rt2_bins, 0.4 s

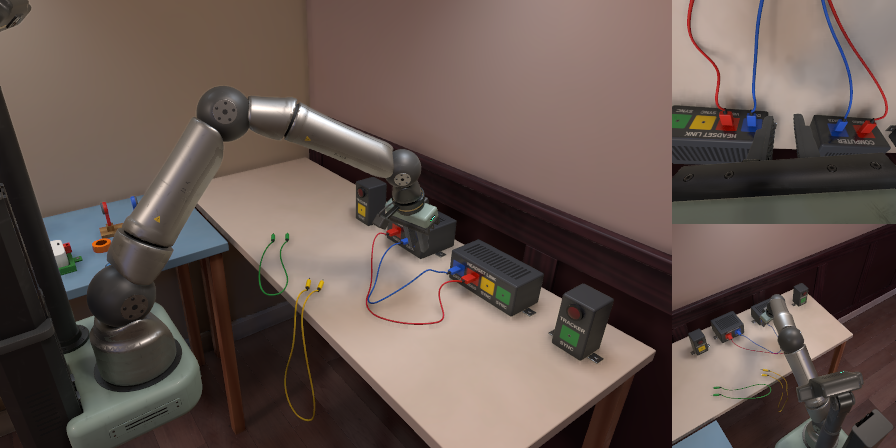R 663 -130 121, 35 7 -93, -19 98 0, 22. Camera -64 -844 698, 50 73 -46, 82 -57 -1

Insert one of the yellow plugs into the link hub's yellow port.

0 65 172 128 128 130 169 204
